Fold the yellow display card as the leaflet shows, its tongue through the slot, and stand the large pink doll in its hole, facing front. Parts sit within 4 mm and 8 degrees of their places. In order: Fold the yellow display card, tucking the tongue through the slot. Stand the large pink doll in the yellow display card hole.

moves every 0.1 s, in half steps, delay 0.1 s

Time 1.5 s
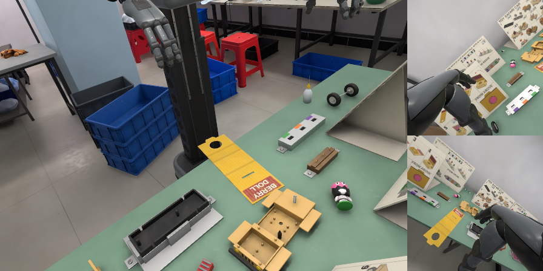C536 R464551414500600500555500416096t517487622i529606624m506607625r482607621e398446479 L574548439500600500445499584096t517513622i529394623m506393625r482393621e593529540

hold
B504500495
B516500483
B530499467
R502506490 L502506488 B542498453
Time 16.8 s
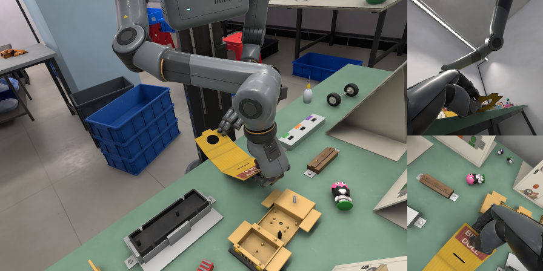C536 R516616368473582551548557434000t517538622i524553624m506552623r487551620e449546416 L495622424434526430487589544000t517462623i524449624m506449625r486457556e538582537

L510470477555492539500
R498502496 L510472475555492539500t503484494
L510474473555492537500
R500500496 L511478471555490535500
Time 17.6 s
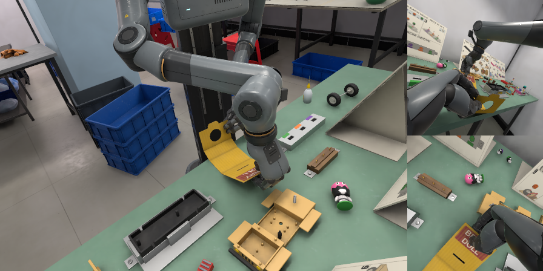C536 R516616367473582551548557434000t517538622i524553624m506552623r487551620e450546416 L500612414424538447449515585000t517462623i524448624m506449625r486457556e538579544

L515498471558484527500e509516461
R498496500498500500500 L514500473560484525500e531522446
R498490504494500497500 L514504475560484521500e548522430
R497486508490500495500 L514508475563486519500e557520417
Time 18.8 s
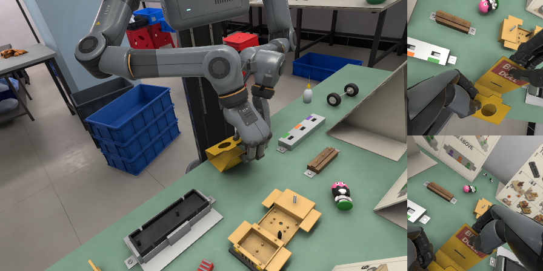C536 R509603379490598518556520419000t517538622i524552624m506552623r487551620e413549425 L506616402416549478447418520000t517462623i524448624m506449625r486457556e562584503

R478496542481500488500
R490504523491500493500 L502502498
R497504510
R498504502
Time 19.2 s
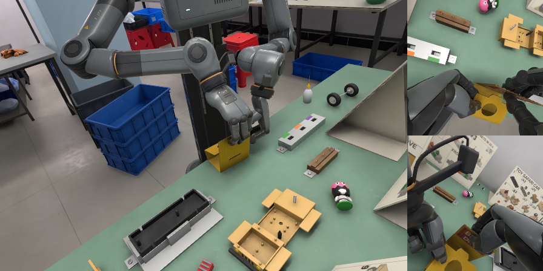C536 R505602386498600505557505418000t517538622i524552624m506551623r487550620e406551431 L506616402416549479447418520000t517462623i524447624m506448625r486457556e562584503

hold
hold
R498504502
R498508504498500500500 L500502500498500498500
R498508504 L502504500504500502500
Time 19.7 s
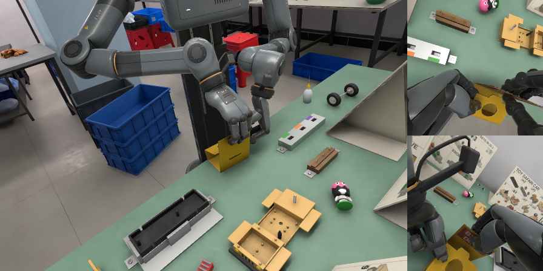C536 R505602387498600504557505418000t517538622i524552624m506551623r487550620e405551432 L506616402416550478446418521000t517462623i524447624m506448625r486457556e562584503

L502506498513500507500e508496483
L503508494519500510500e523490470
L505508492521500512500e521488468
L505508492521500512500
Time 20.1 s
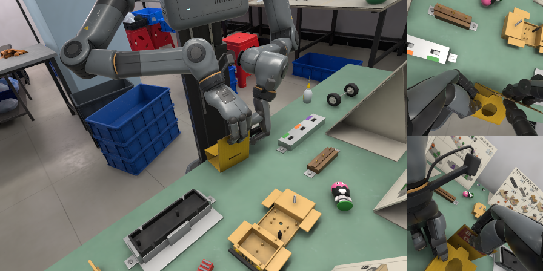C536 R505602387499600504557504418000t517538622i524552624m506551623r487550620e405551432 L506617402414547482450414514000t517461623i524447624m506448625r486457556e564583500

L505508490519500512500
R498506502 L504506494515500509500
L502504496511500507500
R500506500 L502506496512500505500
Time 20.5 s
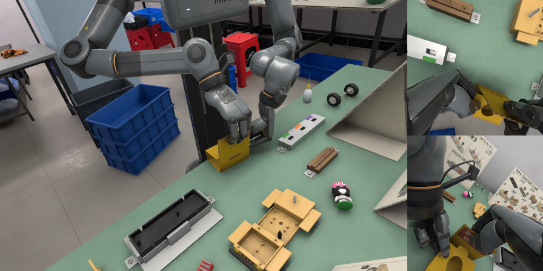C536 R505602387499600504557504418000t517538622i524552624m506551623r487550620e405551432 L507619400410541488458409502000t517462623i524448624m506448625r486457556e564581494

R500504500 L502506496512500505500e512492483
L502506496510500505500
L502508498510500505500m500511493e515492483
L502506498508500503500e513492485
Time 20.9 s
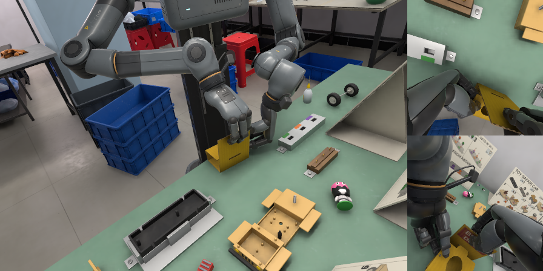C536 R505602387499600504557504418000t517538622i524552624m506551623r487550620e405551432 L507619400408538491463407495000t517462623i524449624m506448625r486457556e566580491

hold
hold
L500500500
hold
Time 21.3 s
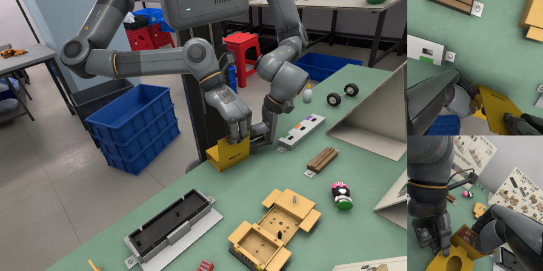C536 R505602387499600504557504418000t517538622i524552624m506551623r487550620e405551432 L507620400407537493464407492000t517462623i524448624m506448625r486457556e567579490

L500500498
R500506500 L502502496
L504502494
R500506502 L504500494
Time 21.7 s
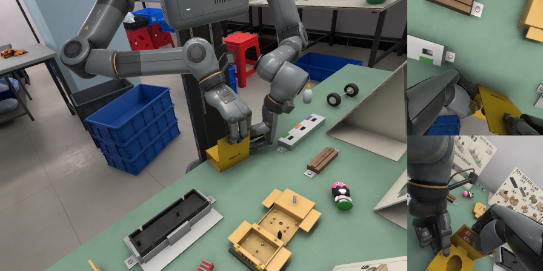C536 R505602387499600504557504418000t517538622i524552624m506551623r487550620e405551432 L508620400407537493464407492000t517462623i524448624m506448625r486457556e567579489

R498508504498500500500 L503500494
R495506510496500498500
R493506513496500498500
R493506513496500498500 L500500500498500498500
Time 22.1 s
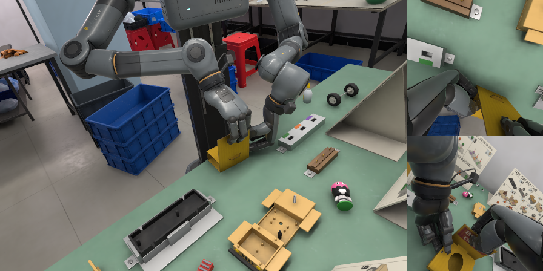C536 R505602388499600502557502418000t517538622i524552624m506551623r487550620e404552433 L508620399407537493464407492000t517462623i524448624m506448625r486457556e567579489

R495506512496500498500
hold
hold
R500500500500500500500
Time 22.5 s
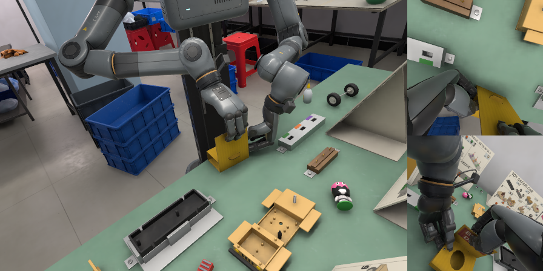C536 R504602390501600499557498418000t517538622i524552624m506551623r487550620e402552435 L508620399408537492463407493000t517462623i524448624m506448625r486457556e567579489

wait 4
R500502500t501508498i500496499m500498499 Lt501492497i500503499m500506497
R500504500t500501500i500499500m500499500r500499500 Lt500499500i500501500m500501500
R500506500t500499500i500501500m500501500r500501500 Lt500501500i500499500m500499500
Rt500499500i500502500m500502500r500502500 Lt500501500i500498500m500498500
Rt500498500i500502500m500503500r500503500 Lt500502500i500498500
Rt500498500i500503500m500503500r500504500 Lt500502500i500497500m500498500
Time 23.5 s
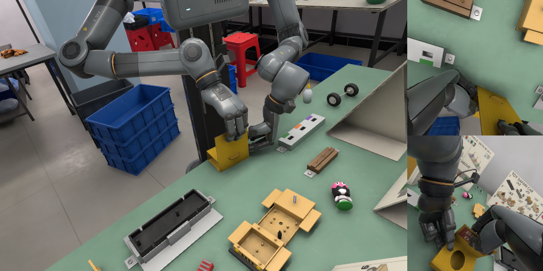C536 R504602390501600499557498418000t517536623i524554624m506552623r487551620e402552435 L508620399408538492463407492001t517464623i524447624m506446626r486457556e567579489

Rt500492500i501510500m500511501r499509500 Lt500509500i501489500m500489499r500501503
R500500500t500489500i501513500m500514501r499514501 Lt500510500i501488500r500501505
Rt500492500r499513501 Lt500507500i501492500r500501505
Rt500496501i501506501m500506501r499509501 Lt500501500m500493500r500501505
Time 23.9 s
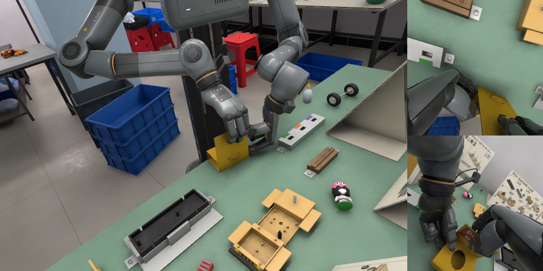C536 R504602390501600499557498418018t517529623i525563624m506563624r486560620e402552435 L508620399408537492463407493016t517471623i525437624m506440624r487458559e567579489

Lm500493501r500501505
Lm500493501r500501504
Lm500492502r500501503
Lm500492502
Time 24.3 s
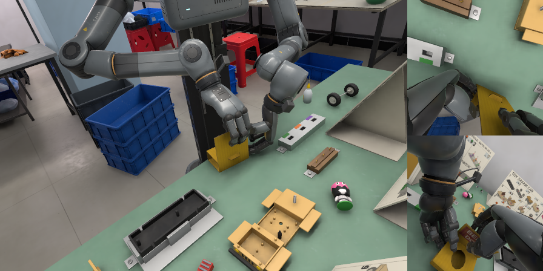C536 R504602390501600499557498418028t517525624i525569625m506569624r485569621e402552435 L507619399408538492463408493020t517472623i525435624m506438624r487460566e567579489

R500498498 L504504500m500491502
R502496498
R502486500 L513504507m500492501
R500466500 L533504517
R491452493 L550500526
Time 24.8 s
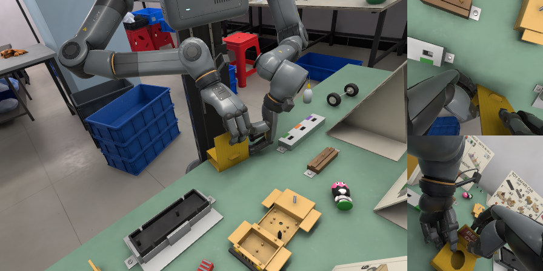C536 R504600390501600499557498418028t517525624i525569625m506569624r485569621e401551435 L509619399408538492463408493022t517472623i525435624m506434625r487460567e569579490

R471452483 L555490535
R448462471 L553472537m500497500
R429472462 L547448536m500503499
R418478455502500500500 L543432536m500506499
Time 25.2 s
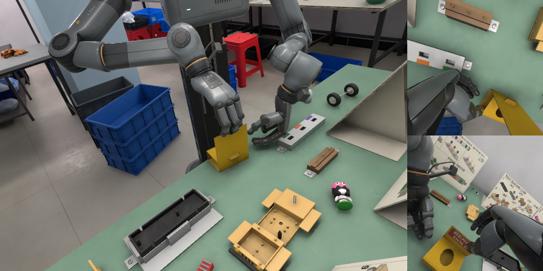C536 R496591385501600499557498418028t517525624i525569625m506569624r485569621e393542436 L521614407408538492463407492024t517472623i525435624m506429625r487460567e575579499

R418482455e452436520 L541428536
R435486462 L536442529
R469492481 L519472514
R492498495
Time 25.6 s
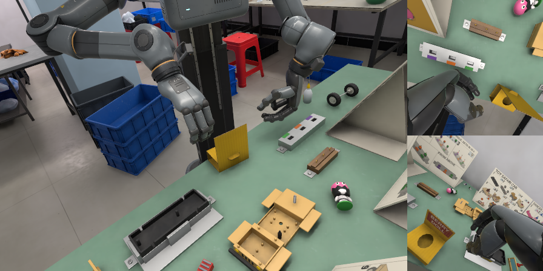C536 R481587377501600499557499418028t517525624i525569625m506569624r485569621e386533439 L528602413408538492463408492021t517472623i525435624m506434624r487460567e579578503

hold
hold
Lt500500501i500499501m500501500
Lt500508502i501490502m500508495
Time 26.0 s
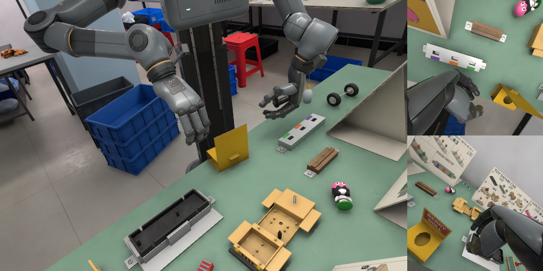C536 R480587376501600500557499418028t517525624i525569625m506569624r485569621e386532440 L529601413408538492463407492021t517472623i525434624m506435624r487460567e579578503

Lt499522502i502476502m500518480
Lt500533499i503467499m500520464
Lt501532497i503472497m500511465
Lt501521497m500503477
